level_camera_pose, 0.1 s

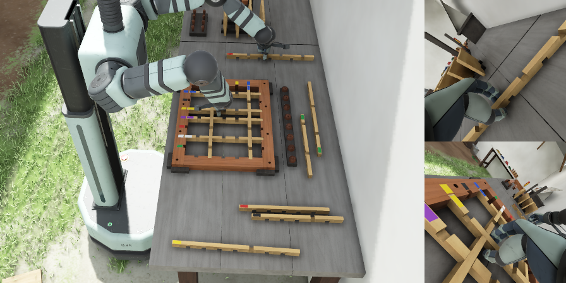R 32 1140 1133, 1 100 7, 4 -7 100, 17, tips 12 24 105, 20 54 106, 5 54 106, -9 34 56. L 229 1144 1468, 0 100 2, -3 2 -100, 17, tips 12 -25 104, 20 -55 105, 6 -54 105, -8 -34 55. Base. Camera 1160, 1 76 65, 100 -1 0
R508785533501600507504493600017t500500500i500500500m500500500r500500500 L557786617500600502497502400017t500500500i500500500m500500500r500500500 B500500500

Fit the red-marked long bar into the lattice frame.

R508783533501600507504493600017 L557786617500600502497502400014t500497500i500503500m500503500
